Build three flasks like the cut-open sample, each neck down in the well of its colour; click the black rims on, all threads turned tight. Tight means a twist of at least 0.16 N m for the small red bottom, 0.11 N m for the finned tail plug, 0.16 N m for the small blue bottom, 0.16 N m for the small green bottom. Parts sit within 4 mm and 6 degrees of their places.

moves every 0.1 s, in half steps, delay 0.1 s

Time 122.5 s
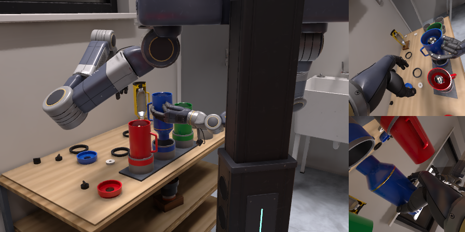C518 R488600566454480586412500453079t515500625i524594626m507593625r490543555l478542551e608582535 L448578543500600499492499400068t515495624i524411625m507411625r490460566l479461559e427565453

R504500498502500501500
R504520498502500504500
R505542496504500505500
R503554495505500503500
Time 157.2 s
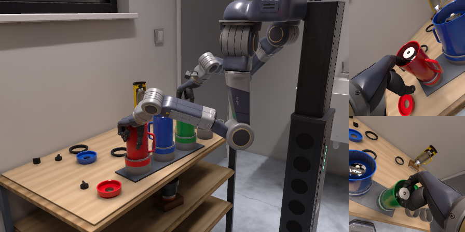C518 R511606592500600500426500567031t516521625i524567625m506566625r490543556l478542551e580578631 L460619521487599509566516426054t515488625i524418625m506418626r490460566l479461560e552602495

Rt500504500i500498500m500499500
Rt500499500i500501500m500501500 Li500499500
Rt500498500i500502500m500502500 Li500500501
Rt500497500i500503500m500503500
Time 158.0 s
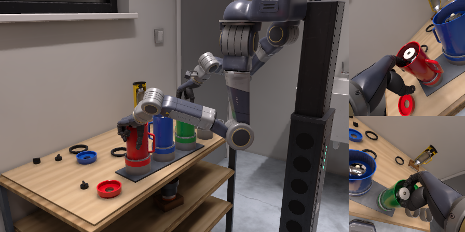C518 R511606592500600500426500567036t515519624i524573626m506567624r490543557l478541551e580578631 L460619521487599509566516427053t515488625i524420626m506418626r490460566l479461560e552602495

Rt499493500m500513501r500500504l500499503 Li500498499
R502498501t499492501m501513502r500500504l500500502
R502474501t499491501m501512502r500500502
R504450501t500491501m500509502r500500502l500500502
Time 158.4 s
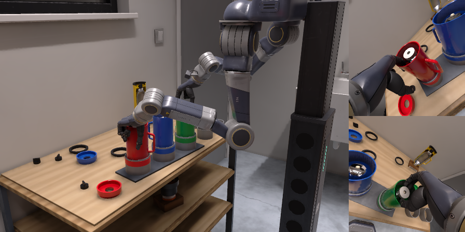C518 R511606592500600501426499567040t515520624i524576626m506574624r490541562l478540556e580578631 L460619521487599509566516426054t515488625i523419625m506418626r490460566l479461560e552602495

R503460500t500497500m500503501
R504484498t500504500m500495500r500499502l500500502
Rt500506500m500492500 Li501499500
Rm500493499l501500501
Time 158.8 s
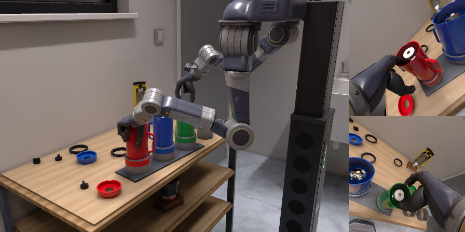C518 R511599592500600500426500567052t515513625i524576626m507583626r490541565l478540558e577576631 L460619521487599509566516426054t515488625i523418625m506418626r490460566l479461560e552602495

hold
R496498492498498503500t500506500i500492500m500493500l501499501
R482494473493492510500t500512500i500487500m500488500
R469490454490488515500t500512500i500486500m500488500e487498491
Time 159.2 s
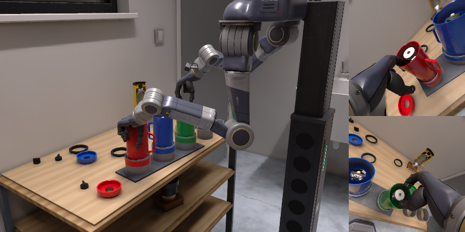C518 R511598591499600499425500567042t515518625i524574626m507575625r490540566l479539559e577576631 L460619521487599509566516426054t515488625i524418625m506418626r490460566l479461560e552602495

R456492437486484520500t500512500i499492500m500487500e484498488
R446496427484478523500i499493500m500494500e486502485
R444496426482476522500m500495500e487504484
R443492428482476519500t500502499i500497499m500498499e486502485 Li500500501
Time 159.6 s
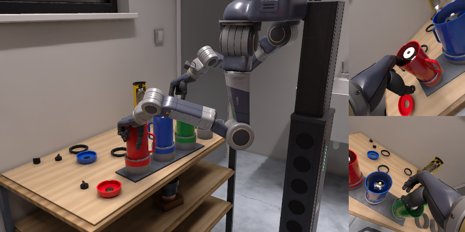C518 R502597580488599491419496559015t515531625i524561626m507560626r490540566l479539560e573576628 L460619521487599509566516426054t515488625i524418625m506418626r490460566l479461560e552602495

R443490428480474518500t501510497i499494498m499494498r500500498l500501498e484498484
R442490429481472516500t500502500i500500499m500499500r499500500l500501500e479494485
R441488428482470512500r500500501e473488483 Li500499500
R439484427481470509500r500500501l500500501e468482480
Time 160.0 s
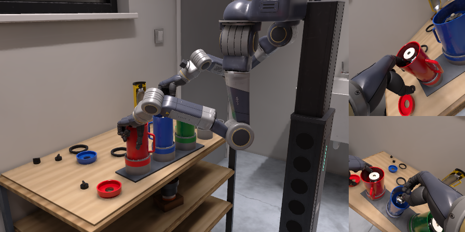C518 R487595561478593472409491541001t515539623i523555625m506555625r490540565l479539559e568575624 L460619521487599509566516427053t515488625i524420626m506418626r490460566l479461560e552602495

R438482429479470505500t500499500m500501500e462476478
R440482433480472503500i500500501e459472475
R449486444482476502500
R465492460487482501500 Li500498499
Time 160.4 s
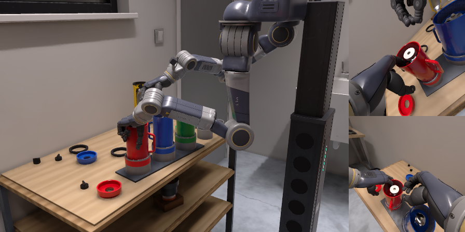C518 R474593547482588457403492523006t515536624i523558625m506557625r490540566l479540560e560570619 L460619521487599510566516427054t515488625i524420626m506418626r490460566l479461560e552602495

R484494481493490500500
hold
hold
hold
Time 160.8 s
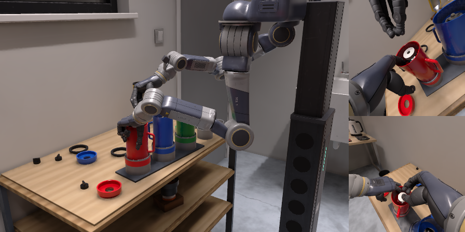C518 R467591539488585448401493512006t515536624i523557626m506557625r490540566l479540560e556567616 L460619521487599509566516426054t515488625i524418625m506418626r490460566l479461560e552602495

hold
R500516493
R500532486
R501540481
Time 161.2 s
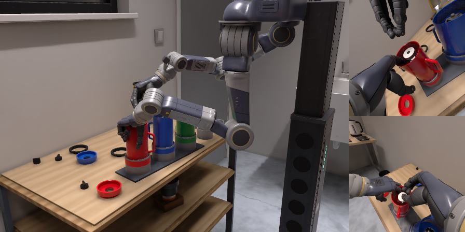C518 R467592539488585448401493512006t515536624i523557626m506557625r490540566l479540560e556568615 L460619521487599509566516426054t515488625i523418625m506418626r490460566l479461560e552602495

R500540483502500501500
R499532487
R501522491
R502516497 Li501500501
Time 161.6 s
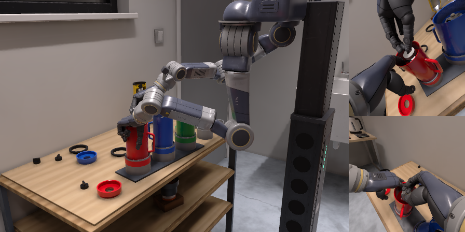C518 R466601535488585448401493512006t515536624i523557626m506557625r490540566l479540560e557571612 L460619521487599509566516426054t515488625i523418625m506418626r490460566l479461560e552602495

R503512500e500500500
R504510501e500498503
R503510502
hold
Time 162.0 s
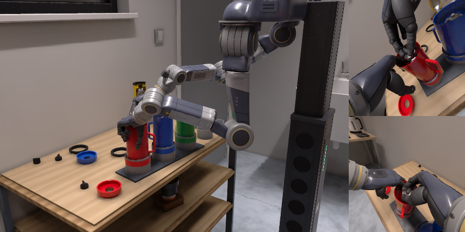C518 R466604534487585448401492512006t515536624i523557626m506556624r490540566l479540560e557571611 L460619521487599509566516427054t515488625i524419626m506418626r490460566l479461560e552602495

Rm500502501
Rm500502502
Rm500503502 Li500498500
R504510501 Li500498499
R504516501m499503502
R504520501
